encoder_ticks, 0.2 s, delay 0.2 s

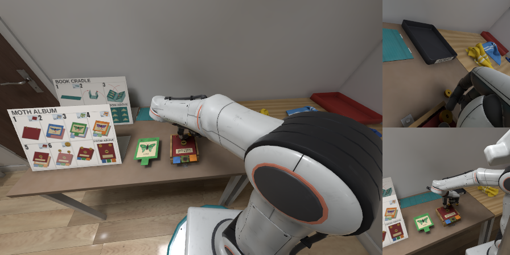R joints -40 3 114 -64 85 86, 493 192 58, 1 0 -100, 58 -81 0, 12, tips 24 42 154, 25 90 155, 9 62 91, -14 58 81, -31 59 73. Torso joints 304. Base. Camera 22 162 594, 71 4 -70, 6 -100 0
1587,2081,3340,1318,3017,3026,12,24,42,154,25,90,155,9,62,91,-14,58,81,-31,59,73,304,0,0,2048

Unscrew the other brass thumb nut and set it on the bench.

1608,2214,3175,1315,3299,3165,12,24,42,153,25,90,155,9,63,90,-14,59,80,-31,59,73,304,0,0,2048
